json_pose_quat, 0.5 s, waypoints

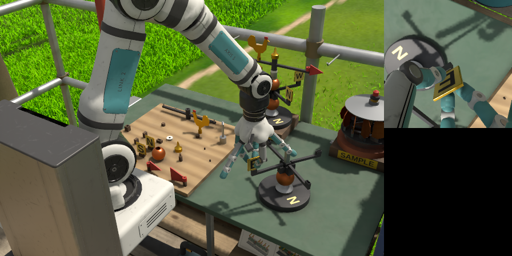R 447 -179 171, 4 -1 -100, 57 82 1, 20, tips 0 -18 147, 113 -37 129, 11 14 146, -11 14 147, -108 -35 134. Base. Camera -421 -590 901, 68 49 -54, 56 -83 -5
{"arm": {"position": [0.447, -0.179, 0.171], "rotation": [0.019, 0.299, 0.954, 0.002], "gripper": 0.020, "thumb": [0.000, -0.018, 0.147], "index": [0.113, -0.037, 0.129], "middle": [0.011, 0.014, 0.146], "ring": [-0.011, 0.014, 0.147], "little": [-0.108, -0.035, 0.134]}, "base": [0.000, 0.000, 0.000]}

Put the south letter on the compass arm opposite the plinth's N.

{"arm": {"position": [0.448, -0.177, 0.208], "middle": [0.010, 0.014, 0.147], "ring": [-0.010, 0.014, 0.147], "little": [-0.113, -0.037, 0.129]}}
